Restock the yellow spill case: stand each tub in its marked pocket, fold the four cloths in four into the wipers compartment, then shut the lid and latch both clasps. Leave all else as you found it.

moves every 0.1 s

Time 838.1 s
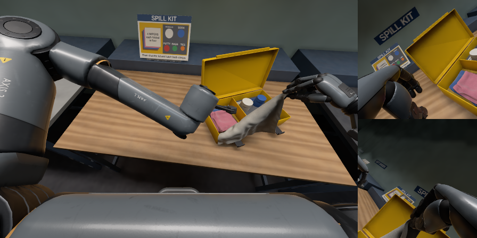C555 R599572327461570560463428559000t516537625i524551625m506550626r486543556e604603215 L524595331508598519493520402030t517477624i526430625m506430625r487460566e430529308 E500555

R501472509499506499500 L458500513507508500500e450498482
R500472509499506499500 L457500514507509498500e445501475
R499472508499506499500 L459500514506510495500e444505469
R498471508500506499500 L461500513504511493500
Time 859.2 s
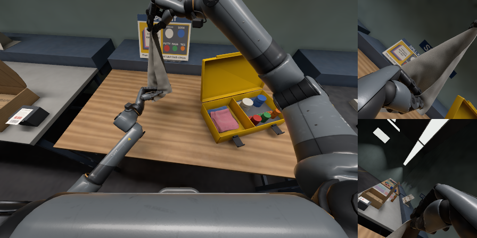C555 R477540374436574519429433521000t516538625i524550625m506550626r486543556e583558305 L478603361592503538538511408000t516460625i524448625m506449624r487459558e413615238 E500555

Lr500499499
R501500500500501500500e504496499 L500499501500501501500r500499499
R502501498499502500500 L498498501500502502500r500499499
R505501497498504500500 L496497502501502503500
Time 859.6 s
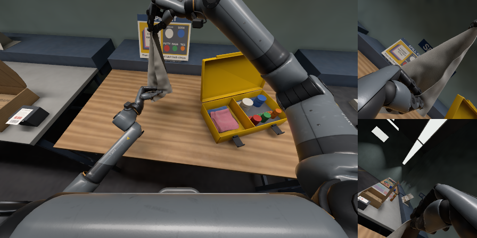C555 R477540374437575520429434524000t516538625i524550625m506550626r486543556e584557305 L477602361593505537536512407000t516460625i524448625m506449624r486457556e411614239 E500555

R507503496498505501500 L495496503502504505500
R510503495497507501500 L493494504503505507500
R511504493496508501500 L492493505503505508500
R511504493496508501500 L492493505503506509500
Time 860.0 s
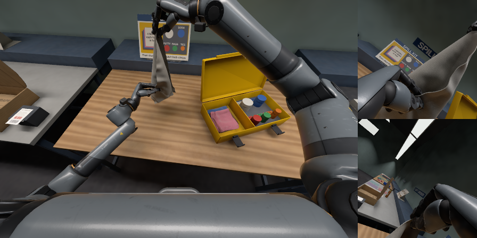C555 R482541372438575523433434534000t516538625i524550625m506550626r486543556e591558302 L474600363594514531528519406000t516460625i524448625m506449624r486457556e402607244 E500555

R511504493497509501500 L492493504503506509500
R512505493496509501500 L491493504503506509500
R512504492496508502500 L492493505503506508500
R512504492496509502500 L492493505503506508500
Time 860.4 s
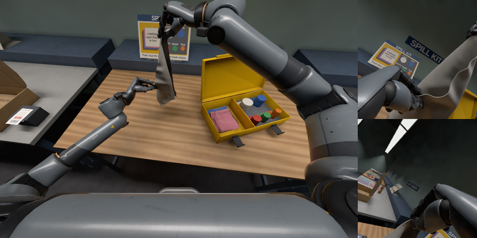C555 R487543369439575527440435546000t516538625i524550625m506550626r486543556e597559297 L471598365594524523516526405000t516460625i524448625m506449624r486457556e392596250 E500555

R511504493497509501500 L493494505503506509500
R511504493497509501500 L492493505503506509500
R511504493496508501500 L492493504503506508500e490478512
R512504493496508501500 L492493504503506508500e491479511
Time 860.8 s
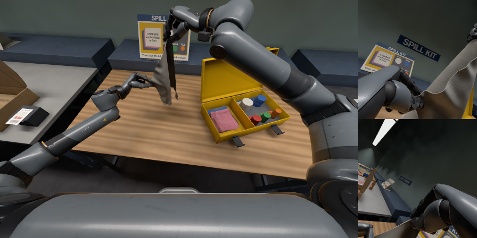C555 R492545366442575531448437557000t516538625i524550625m506550626r486543556e601563294 L467596366592535516504532405000t516460625i524448625m506449624r486457556e386586256 E500555

R512505493496509501500 L492493505503506509500e492478512
R512505493496509501500 L492493505503506509500e493477512
R511505493496509501500 L493493505503506509500
R510506493496509501500 L493493505503506508500
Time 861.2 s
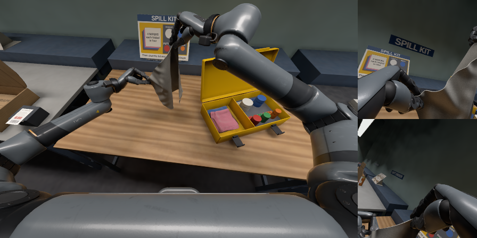C555 R497547363445576534458439567000t516538625i524550625m506550626r486543556e604567290 L463593368588547510491536407000t516460625i524448625m506449624r486457556e383577261 E500555

R509507493496508501500 L494493505503506508500
R509509493496508501500 L495494504503506509500
R509511492497509501500 L496493505503506509500
R508512492497509501500 L498493505503506509500
